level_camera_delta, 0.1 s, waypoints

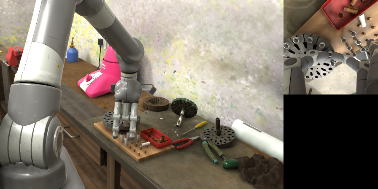R -29 549 1145, 0 100 0, -9 0 -100, 5, tips 0 -16 157, 30 97 176, 0 12 159, -30 97 176. Camera 611, 2 35 94, 100 -5 0

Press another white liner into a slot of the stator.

R500501500499500500495t500505498i500500500m500492496r500500500
